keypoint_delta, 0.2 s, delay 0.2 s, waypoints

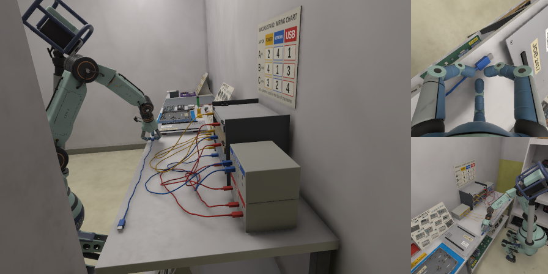R -331 427 1361, -5 86 50, 82 -25 51, 18, tips 0 -17 132, 15 9 133, -15 8 132. Base. Camera 448, -2 31 95, 100 6 0

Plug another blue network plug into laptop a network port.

R497507504504498504491502496t500502498i495496497m506497497 B500500500
